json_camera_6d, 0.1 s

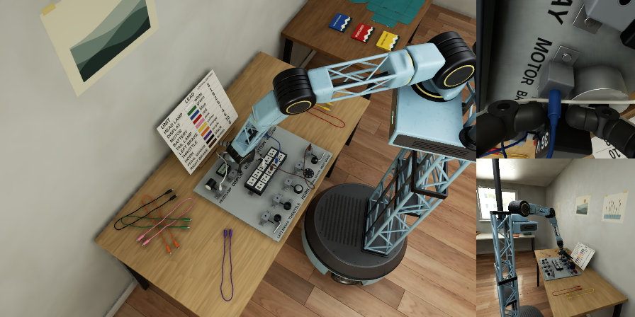R 32 -18 1884, 10 5 99, -98 -19 11, 18, tips 0 -22 157, 30 119 161, 0 19 159, -30 121 160. Base. Camera 1657, 0 -53 -85
{"arm": {"position": [0.032, -0.018, 1.884], "rotation": [-0.195, 0.981, -0.025, -0.975, -0.191, 0.111], "gripper": 0.018, "thumb": [0.000, -0.022, 0.157], "index": [0.030, 0.119, 0.161], "middle": [0.000, 0.019, 0.159], "ring": [-0.030, 0.121, 0.160]}, "base": [0.000, 0.000, 0.000]}

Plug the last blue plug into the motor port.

{"arm": {"position": [0.032, -0.019, 1.883], "rotation": [-0.195, 0.981, -0.024, -0.975, -0.191, 0.111], "gripper": 0.026, "thumb": [0.000, -0.027, 0.158], "index": [0.030, 0.124, 0.156], "middle": [0.000, 0.022, 0.160], "ring": [-0.030, 0.125, 0.157]}, "base": [0.000, 0.000, 0.000]}
